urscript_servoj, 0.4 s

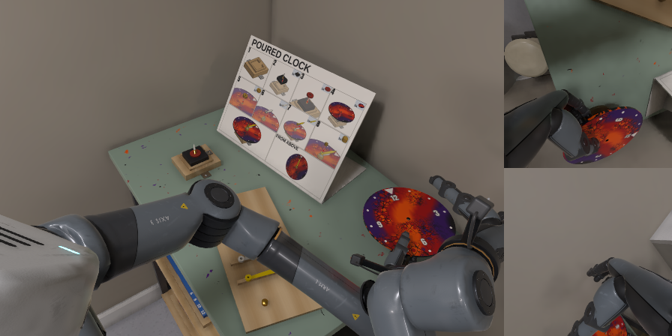R joints 36 24 -33 120 -5 -73 138, 636 -27 353, 67 73 -16, 70 -68 -21, 96, tips 17 -13 122, 29 106 123, 6 107 125, -18 107 121. L joints 66 24 -89 75 18 -78 -70, 708 73 62, 91 41 1, 0 -1 100, 30, tips 17 -24 124, 26 -70 125, 6 -70 124, -15 -71 121. Torso joints 681. Camera 129 -144 783, 46 57 -68, 77 -63 -1
servoj([0.6232, 0.4172, -0.5704, 2.0920, -0.0927, -1.2734, 2.4039]) # right
rq_move(0) # right
set_thumb([0.017, -0.013, 0.122]) # right
set_index([0.029, 0.106, 0.123]) # right
set_middle([0.006, 0.107, 0.125]) # right
set_ring([-0.018, 0.107, 0.121]) # right
servoj([1.1480, 0.4120, -1.5460, 1.3030, 0.3210, -1.3637, -1.2220]) # left
rq_move(176) # left
set_thumb([0.017, -0.024, 0.124]) # left
set_index([0.026, -0.070, 0.125]) # left
set_middle([0.006, -0.070, 0.124]) # left
set_ring([-0.015, -0.071, 0.121]) # left
set_torso([0.681])

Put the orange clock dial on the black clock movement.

servoj([1.1478, 0.4128, -1.5461, 1.3050, 0.3207, -1.3642, -1.2221]) # left
rq_move(202) # left
set_thumb([0.017, -0.029, 0.123]) # left
set_index([0.026, -0.065, 0.125]) # left
set_middle([0.006, -0.065, 0.124]) # left
set_ring([-0.015, -0.066, 0.121]) # left
